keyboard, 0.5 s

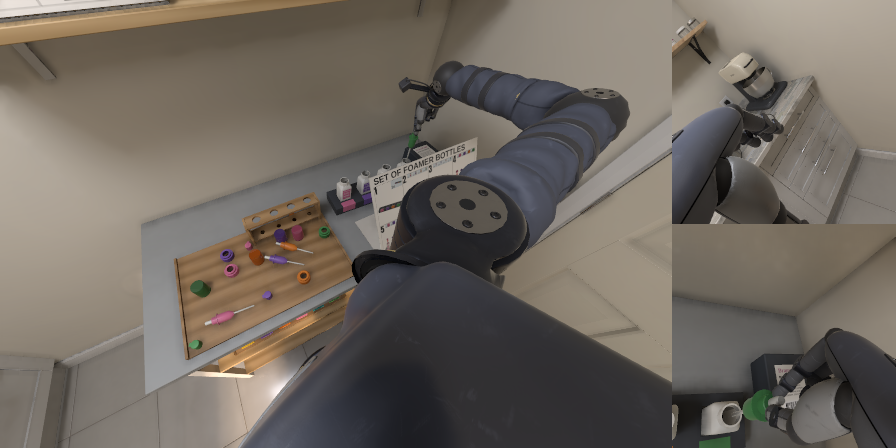R 279 448 713, 0 100 -4, 13 4 99, 0, tips 15 34 125, 16 55 126, 6 44 69, -10 41 61, -21 40 55. L -553 318 -188, -33 94 10, 90 34 -26, 96, tips 15 12 123, 21 -106 124, 4 -106 125, -13 -107 122, -28 -104 102. Base. Head -54 55. Camera 704, 0 82 57, 100 0 0

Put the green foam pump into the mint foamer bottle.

R> d1 f42 x1
